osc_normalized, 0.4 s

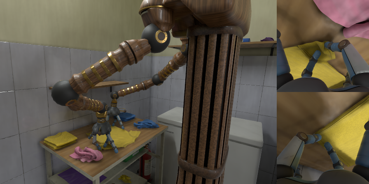R 734 -139 22, 5 10 -99, 5 99 10, 20, tips 0 -20 179, 146 0 158, 0 20 179, -146 0 157. L 511 179 20, 0 0 -100, 7 100 0, 23, tips 0 20 179, 146 0 158, 0 -22 179, -146 0 158. Base. Camera -284 890 592, 57 -81 -17, -82 -58 3

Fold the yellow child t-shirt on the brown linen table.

[0.000, 0.000, 0.000, 0.000, 0.000, 0.000, 0.79, 0.000, 0.000, 0.000, 0.000, 0.000, 0.000, 0.000, 0.000, 0.000, 0.000, 0.000, 0.000, -0.003, -0.039, -0.001, 0.000, 0.000, 0.000, 0.92, 0.000, -0.040, -0.001, 0.000, 0.000, 0.000, 0.000, 0.038, -0.001, 0.000, 0.000, 0.000, 0.000, 0.000, 0.000]
